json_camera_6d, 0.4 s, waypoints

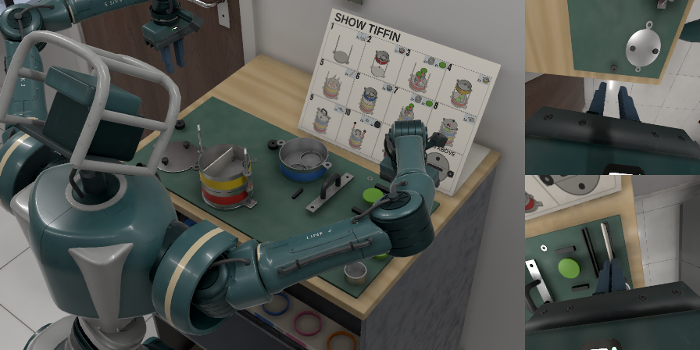R 308 60 1568, 16 63 76, 77 40 -50, 2. L -203 -256 1738, 6 73 68, -72 50 -48, 22. Base. Camera 1177, -6 -73 -68
{"right": {"position": [0.308, 0.060, 1.568], "rotation": [0.614, -0.665, 0.425, 0.772, 0.395, -0.498], "gripper": 0.002}, "left": {"position": [-0.203, -0.256, 1.738], "rotation": [0.689, 0.461, -0.559, -0.722, 0.503, -0.475], "gripper": 0.022}, "base": [0.000, 0.000, 0.000]}

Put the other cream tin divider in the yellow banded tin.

{"right": {"position": [0.251, 0.014, 1.538], "rotation": [0.614, -0.665, 0.426, 0.772, 0.395, -0.497], "gripper": 0.000}, "left": {"position": [-0.203, -0.256, 1.737], "rotation": [0.689, 0.460, -0.559, -0.722, 0.503, -0.475], "gripper": 0.022}, "base": [0.000, 0.000, 0.000]}
